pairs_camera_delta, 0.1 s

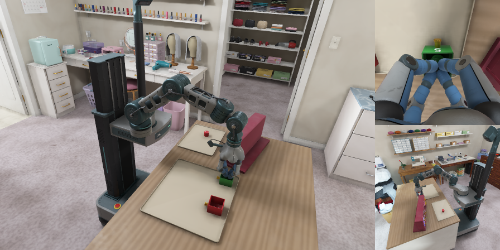R 183 215 1017, -4 87 50, 90 -18 40, 4, tips 0 -12 155, 14 0 159, 0 11 156, -14 0 159. Base. Camera 744, 5 -87 -50

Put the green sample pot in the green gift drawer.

position x=+0 y=+6 z=+3 rotation rx=+0.0 ry=+0.1 rz=+0.0 grip=-4 thumb thumb_x=+0 thumb_y=+0 thumb_z=-1 index index_x=-11 index_y=+0 index_z=-5 middle middle_x=+0 middle_y=-5 middle_z=-3 ring ring_x=+11 ring_y=+0 ring_z=-6
